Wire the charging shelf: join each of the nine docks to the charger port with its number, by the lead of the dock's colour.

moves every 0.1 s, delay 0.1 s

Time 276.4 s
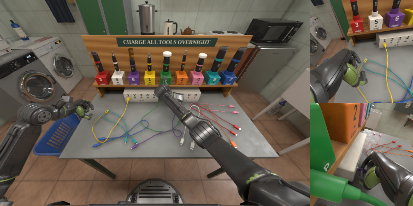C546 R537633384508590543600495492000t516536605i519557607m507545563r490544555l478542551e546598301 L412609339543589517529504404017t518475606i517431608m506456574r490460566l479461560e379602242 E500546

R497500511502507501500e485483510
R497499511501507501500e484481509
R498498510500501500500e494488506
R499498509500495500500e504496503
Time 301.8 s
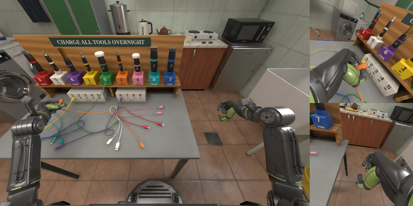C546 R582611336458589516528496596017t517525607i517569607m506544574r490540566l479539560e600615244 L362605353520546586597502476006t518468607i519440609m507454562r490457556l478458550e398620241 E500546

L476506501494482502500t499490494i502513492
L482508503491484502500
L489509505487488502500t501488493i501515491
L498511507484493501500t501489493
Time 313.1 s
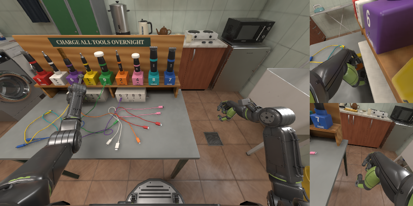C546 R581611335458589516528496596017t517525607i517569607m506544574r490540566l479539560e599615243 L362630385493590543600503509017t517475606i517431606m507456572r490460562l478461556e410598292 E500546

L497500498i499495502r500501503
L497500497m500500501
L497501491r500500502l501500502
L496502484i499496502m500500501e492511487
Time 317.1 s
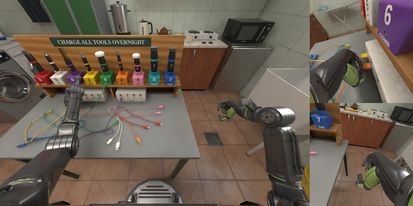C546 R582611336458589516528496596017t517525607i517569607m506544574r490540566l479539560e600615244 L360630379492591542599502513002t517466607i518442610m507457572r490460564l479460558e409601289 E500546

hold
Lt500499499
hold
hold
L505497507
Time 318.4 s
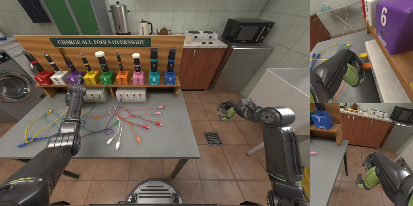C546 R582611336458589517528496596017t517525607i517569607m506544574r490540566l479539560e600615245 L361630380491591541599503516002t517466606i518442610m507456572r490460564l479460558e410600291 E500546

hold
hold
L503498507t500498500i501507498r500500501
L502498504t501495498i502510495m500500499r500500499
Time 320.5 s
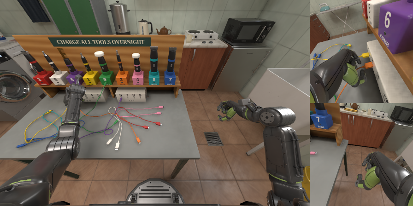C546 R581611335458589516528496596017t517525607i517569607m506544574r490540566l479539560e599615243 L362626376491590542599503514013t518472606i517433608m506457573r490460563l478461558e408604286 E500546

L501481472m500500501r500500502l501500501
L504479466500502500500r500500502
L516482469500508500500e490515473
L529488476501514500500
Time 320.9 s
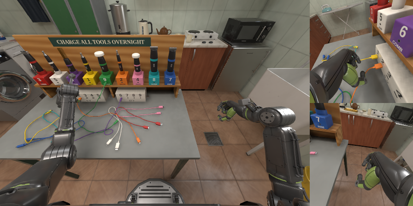C546 R581611335458589516528496596017t517525607i517569607m506544574r490540566l479539560e600615243 L364618364492590543599503512017t517475606i517431607m506456575r490460566l479461559e405610276 E500546

L537495485500517499500
L540499491500519499500
L542501494500519500500
L542501494500519500500
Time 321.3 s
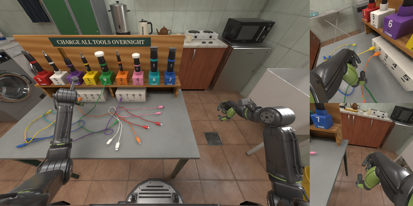C546 R581611336458589516528496596017t517525607i517569607m506544574r490540566l479539560e599615244 L380617358503590544599503486017t517475606i517431607m506456575r490460566l479461559e406616267 E500546

L541501493501519499500e501508485
L541500493501519499500
L541500494500520500500
L541500494500520499500
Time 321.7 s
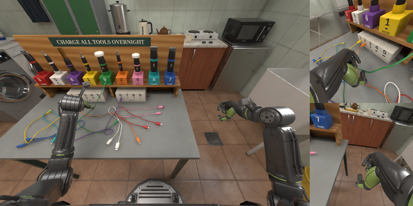C546 R581611336458589516528496596017t517525607i517569607m506544574r490540566l479539560e600615244 L399617356516590542591504458017t517475606i517431607m506456575r490460566l479461559e407619262 E500546

L541501494501519499500
L541500494501519499500
L541501494500519500500e500502494
L541500494501519500500
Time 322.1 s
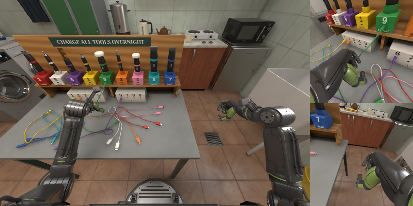C546 R581611336458589516528496596017t517525607i517569607m506544574r490540566l479539560e599615244 L418618353527589535575504434017t517475606i517431607m506456575r490460566l479461559e408621259 E500546

L541500494501519499500
L541500494500519499500
L541500495500519499500
L541500495500519499500
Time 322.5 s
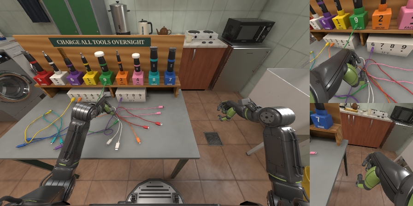C546 R581611336458589516528496596017t517525607i517569607m506544574r490540566l479539560e599615244 L437618351536589527552504415017t517475606i517431607m506456575r490460566l479461559e409622259 E500546

L541501495501519499500
L541500494501519499500
L541500494500519500500
L541500495500519500500
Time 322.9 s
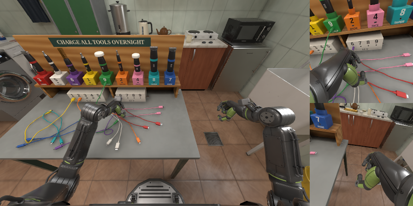C546 R581611336458589516528496596017t517525607i517569607m506544574r490540566l479539560e599615244 L456619348543589516526504404017t517475606i517431607m506456575r490460566l479461559e412622262 E500546

L541500495500519499500
L541501495500519499500
L541500495501519499500
L541501494501518499500
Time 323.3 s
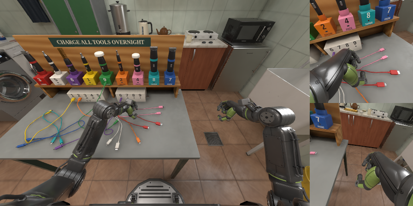C546 R581611336458589516528496596017t517525607i517569607m506544574r490540566l479539560e599615244 L474620346546589502497504400017t517475606i517431607m506456575r490460566l479461559e417621268 E500546

L541505494500517499500
L538510494500515500500
L527514495500509500500
L516514496500504499500
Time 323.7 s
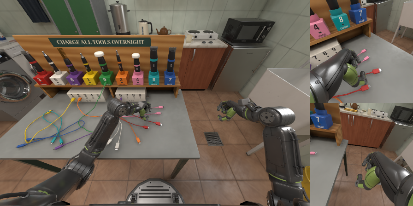C546 R581612336458589516528496596017t517525607i517569607m506544574r490540566l479539560e599615244 L492623343545589492473504404017t517475606i517431607m506456575r490460566l479461559e423621272 E500546

L506509497
hold
hold
L499499500
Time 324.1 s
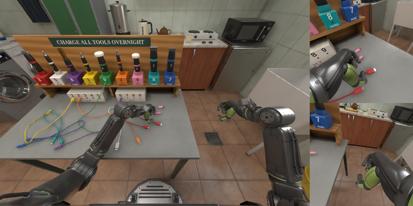C546 R581611336458589516528496596017t517525607i517569607m506544574r490540566l479539560e599615244 L494627342545589491471504404017t517475606i517431607m506456575r490460566l479461559e424622271 E500546

L500501499
L505507497501500500500
L510515494501501501500
L511518493
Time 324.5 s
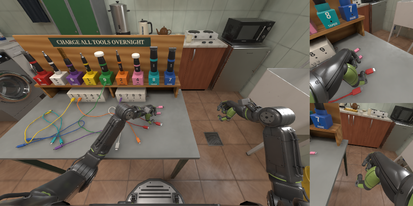C546 R581611336458589516528496596017t517525607i517569607m506544574r490540566l479539560e599615244 L497630341545589491471505404017t517475606i517431607m506456575r490460566l479461559e425623269 E500546

L510518493
L507515495
L503512497
L501510499
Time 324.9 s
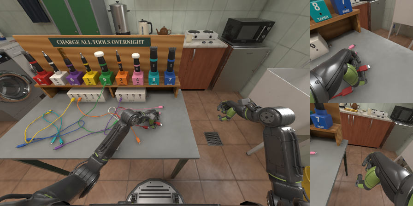C546 R581611336458589516528496596017t517525607i517569607m506544574r490540566l479539560e599615244 L500638340544589491471505405017t517475606i517431607m506456575r490460566l479461559e427625266 E500546

L499510499
L499506499
hold
hold
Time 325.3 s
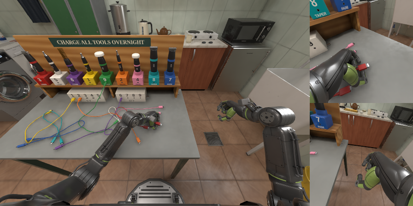C546 R581611336458589516528496596017t517525607i517569607m506544574r490540566l479539560e599615244 L500640340545589491471505405016t518475605i517431607m506456575r490460566l479461559e427625265 E500546

hold
L499502500t499501502
L499501500t499496501i500505500
Lt500496501
Li501505500
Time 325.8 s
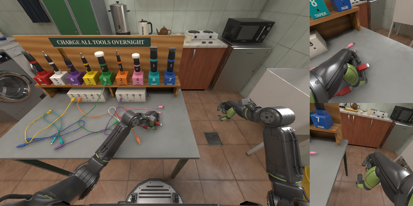C546 R581611336458589516528496596017t517525607i517569607m506544574r490540566l479539560e599615244 L500640340544589491470505405013t518473606i517434608m506457574r490460566l479461559e427625265 E500546

Lt500497500i501505500
Li500505500
Li500505500
Lt499497501i501505500
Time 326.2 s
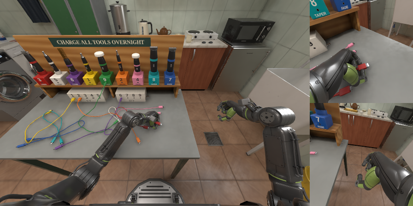C546 R581611336458589516528496596017t517525607i517569607m506544574r490540566l479539560e599615244 L500640340544589491470505405007t519470606i518439608m506457574r490460566l479461559e427625265 E500546

Lt499501501i500501500
Lt499493497i501508495m500500498r500500498l500500499
Lt501484492i503515490m500500497r500500497l500500497
L498500500501500499500t502478489i505519487m500500497
L498494500500500496500m500500497r500500497
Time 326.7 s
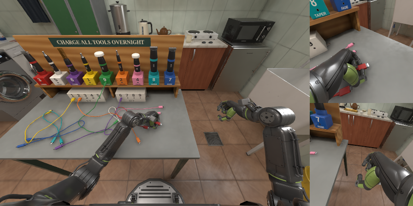C546 R581611336458589516528496596017t517525607i517569607m506544574r490540566l479539560e599615244 L500640340545589491470505405006t519469606i518440608m506457572r490460564l479461558e426625265 E500546

L499487500498500494500t501478487i505522485m500500497r500500497l501499497
L499477500497500491500t500481490i504519489m500500497
L500470500497499489500t499486493i503515492m500500497r500500497
L506468499496495488500t499490495i502512494m500500497r500500497l500500498e502499504
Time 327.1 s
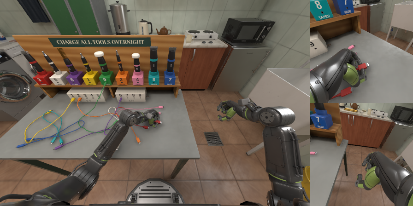C546 R581611336458589516528496596017t517525607i517569607m506544574r490540566l479539560e599615244 L501633340554583489471505404005t519468607i518440609m506456569r490460561l479460555e426625266 E500546

L514469499496490488500m500500497l500500498e503498506
L521473500497487490500i502512493m500500497r500499497l500500498e505498506
L523477500498486491500e508498506
L517476502498489487500m500499498l500499499e500497507
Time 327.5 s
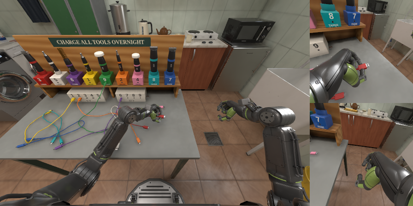C546 R581611336458589516528496596017t517525607i517569607m506544574r490540566l479539560e599615244 L508620340568573494487504401005t518468607i518440609m506456565r490460557l479460552e429624268 E500546

L508473504498495484500e494497506
L497473505498502483500r499498499e489495506
L489475506498508484500e484493506
L485476506498510484500t501488493i503513492l500499499e482491507
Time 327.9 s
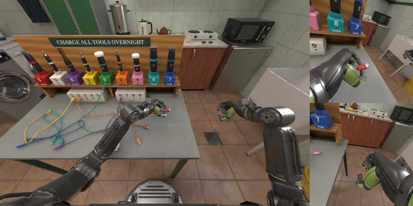C546 R581611336458589516528496596017t517525607i517569607m506544574r490540566l479539560e599615244 L511608342583555495492503400006t518468607i518440609m506455563r490458556l479459551e424622271 E500546

L485476506497510484500t500490494i502512493m500499499e484491508
L485477506496511484500e489492508
L486477506496511484500i502512493
L486477506496510485500r500499500
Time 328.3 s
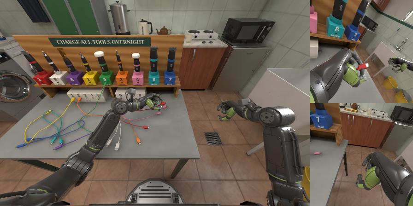C546 R581611336458589516528496596017t517525607i517569607m506544574r490540566l479539560e599615244 L506598345592534478476502403006t519468607i518440609m506455562r490457556l478458551e419618275 E500546

L485476506495510485500
L483475506494511485500
L478476506493510485500
L466479506494506487500
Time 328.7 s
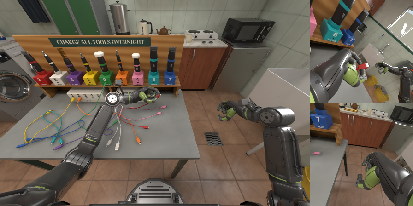C546 R581611335458589516528496596017t517525607i517569607m506544574r490540566l479539560e599615243 L499587347592510462462501408006t519468607i518440609m506454562r490457556l478458551e420615279 E500546

L456483505495502489500
L449488503496498492500
L448492503498496495500t500489494i502513493
L448494503499495497500t500490494i502512493
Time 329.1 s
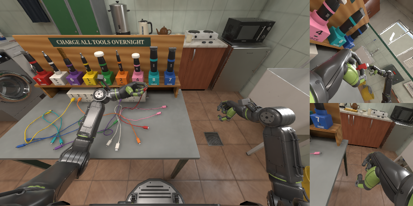C546 R581611335458589516528496596017t517525607i517569607m506544574r490540566l479539560e599615243 L479580349592494461461500408006t519468607i518440609m506454562r490457556l478458551e413614277 E500546

L448495503499494497500t500487493i503514492
L449495502499494497500t500490494i502512493
L448495502498494497500
L448495502499494497500
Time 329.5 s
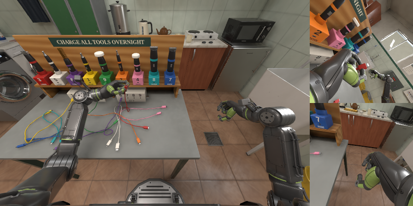C546 R581611335458589516528496596017t517525607i517569607m506544574r490540566l479539560e599615243 L457577351595490469469500405006t519468607i518440609m506454562r490457556l478458551e404613272 E500546

L449496503500494497500
L449499502500493499500
L449503501500491502500
L451507499501488506500
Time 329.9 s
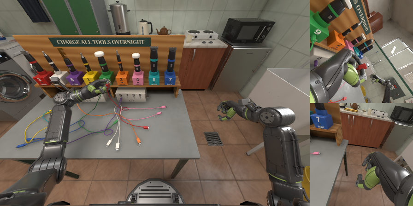C546 R581611335458589516528496596017t517525607i517569607m506544574r490540566l479539560e599615243 L434577353597487480480500402006t519468607i518440609m506454562r490457556l478458551e397610268 E500546

L453512498502486509500
L455515498502486511500
L457516498501486512500
L459516497500485512500
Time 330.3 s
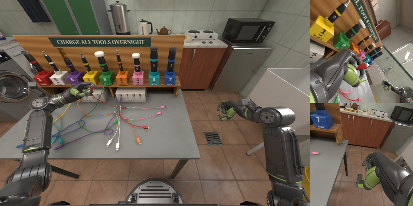C546 R582611336458589516528496596017t517525607i517569607m506544574r490540566l479539560e600615244 L414583354600501500500501400006t519468607i518440609m506454562r490457556l478458551e390607261 E500546

L460516497499485512500
L462515497499487511500
L465513498499488510500
L473511498498490508500
